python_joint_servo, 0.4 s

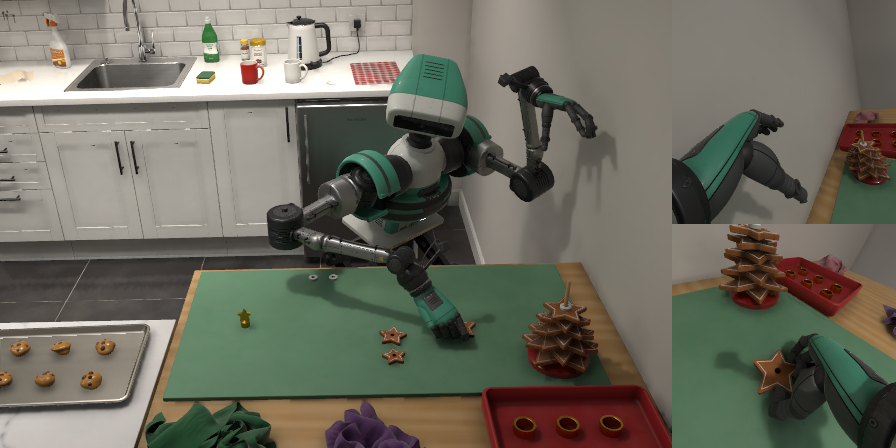R joints 75 91 -62 112 81 -47 51, 545 -361 9, 13 40 -91, 95 -30 0, 25, tips 17 19 107, 16 74 107, 6 44 69, -9 40 61, -21 40 55. L joints 95 -8 -16 102 10 -108 38, 546 4 391, 51 -38 -77, -84 -6 -53, 96, tips 15 12 123, 21 -106 124, 4 -106 125, -12 -107 122, -28 -104 102. Torso joints 167. Base. Camera 1427 -1484 1093, -66 57 -49, 66 75 -3
right.servo_j([1.312, 1.581, -1.079, 1.955, 1.422, -0.826, 0.884])
right.gripper.move(0.025)
right.move_thumb(0.017, 0.019, 0.107)
right.move_index(0.016, 0.074, 0.107)
right.move_middle(0.006, 0.044, 0.069)
right.move_ring(-0.009, 0.040, 0.061)
right.move_little(-0.021, 0.040, 0.055)
left.servo_j([1.650, -0.148, -0.281, 1.772, 0.173, -1.884, 0.655])
left.gripper.move(0.096)
left.move_thumb(0.015, 0.012, 0.123)
left.move_index(0.021, -0.106, 0.124)
left.move_middle(0.004, -0.106, 0.125)
left.move_ring(-0.012, -0.107, 0.122)
left.move_little(-0.028, -0.104, 0.102)
torso.move(0.167)
base.move(0.000, 0.000, 0.000)

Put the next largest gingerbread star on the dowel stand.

right.servo_j([1.370, 1.513, -1.008, 1.933, 1.361, -0.979, 0.999])
right.gripper.move(0.011)
right.move_thumb(0.017, 0.028, 0.105)
right.move_index(0.018, 0.065, 0.104)
right.move_middle(0.006, 0.044, 0.064)
right.move_ring(-0.010, 0.041, 0.057)
right.move_little(-0.021, 0.040, 0.053)
left.servo_j([1.649, -0.147, -0.280, 1.772, 0.173, -1.884, 0.654])
